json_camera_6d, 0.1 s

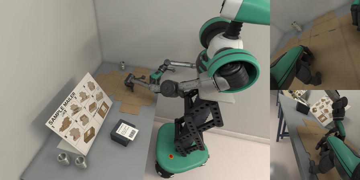R 162 -27 1268, -14 88 45, -80 17 -58, 23, tips 16 20 113, 16 73 112, 6 44 71, -10 40 63, -21 39 56. L -25 -13 1266, 8 71 70, 20 68 -71, 29, tips 15 -16 115, 16 -76 114, 6 -43 73, -10 -40 65, -21 -39 59. Base. Camera 878, 2 -72 -69
{"right": {"position": [0.162, -0.027, 1.268], "rotation": [0.585, 0.438, -0.683, -0.799, 0.168, -0.577], "gripper": 0.023, "thumb": [0.016, 0.020, 0.113], "index": [0.016, 0.073, 0.112], "middle": [0.006, 0.044, 0.071], "ring": [-0.010, 0.040, 0.063], "little": [-0.021, 0.039, 0.056]}, "left": {"position": [-0.025, -0.013, 1.266], "rotation": [0.976, -0.199, 0.084, 0.199, 0.677, -0.709], "gripper": 0.029, "thumb": [0.015, -0.016, 0.115], "index": [0.016, -0.076, 0.114], "middle": [0.006, -0.043, 0.073], "ring": [-0.010, -0.040, 0.065], "little": [-0.021, -0.039, 0.059]}, "base": [0.000, 0.000, 0.000]}

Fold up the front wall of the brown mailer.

{"right": {"position": [0.162, -0.027, 1.269], "rotation": [0.584, 0.438, -0.683, -0.800, 0.168, -0.577], "gripper": 0.036, "thumb": [0.015, 0.012, 0.112], "index": [0.016, 0.081, 0.113], "middle": [0.006, 0.044, 0.074], "ring": [-0.010, 0.040, 0.065], "little": [-0.021, 0.039, 0.060]}, "left": {"position": [-0.025, -0.010, 1.268], "rotation": [0.976, -0.200, 0.084, 0.199, 0.677, -0.709], "gripper": 0.032, "thumb": [0.015, -0.016, 0.114], "index": [0.016, -0.076, 0.113], "middle": [0.006, -0.044, 0.073], "ring": [-0.009, -0.040, 0.065], "little": [-0.020, -0.039, 0.059]}, "base": [0.000, 0.000, 0.000]}
